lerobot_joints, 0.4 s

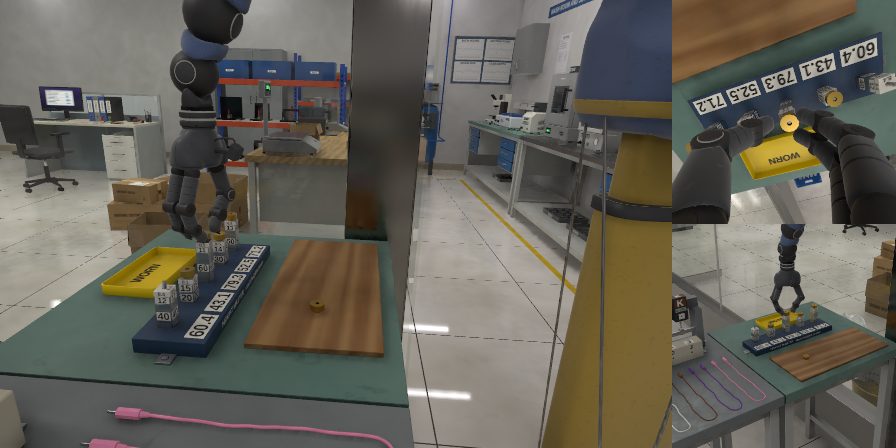R joints 27 119 -120 92 0 22 109, -115 -982 130, 0 -1 -100, 84 -55 0, 27, tips 0 -25 176, 15 25 179, -15 24 178. Torso joints 903. Base. Camera 629 -837 373, -94 12 -31, 12 99 3
{"j1.pos": 27.5, "j2.pos": 118.7, "j3.pos": -120.5, "j4.pos": 92.2, "j5.pos": 0.1, "j6.pos": 22.3, "j7.pos": 109.2, "grip.pos": 18, "thumb_x.pos": 0.0, "thumb_y.pos": -24.8, "thumb_z.pos": 176.0, "index_x.pos": 15.2, "index_y.pos": 25.4, "index_z.pos": 178.6, "middle_x.pos": -15.2, "middle_y.pos": 23.9, "middle_z.pos": 178.1, "t1.pos": 903.1, "forward.pos": 0.0, "left.pos": 0.0, "turn_left.pos": 0.0}

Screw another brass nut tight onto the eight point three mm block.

{"j1.pos": 15.2, "j2.pos": 115.3, "j3.pos": -118.0, "j4.pos": 91.4, "j5.pos": 11.3, "j6.pos": 22.4, "j7.pos": 64.6, "grip.pos": 18, "thumb_x.pos": 0.0, "thumb_y.pos": -25.8, "thumb_z.pos": 177.0, "index_x.pos": 15.2, "index_y.pos": 24.5, "index_z.pos": 178.1, "middle_x.pos": -15.2, "middle_y.pos": 24.6, "middle_z.pos": 178.0, "t1.pos": 903.1, "forward.pos": 0.0, "left.pos": 0.0, "turn_left.pos": 0.0}
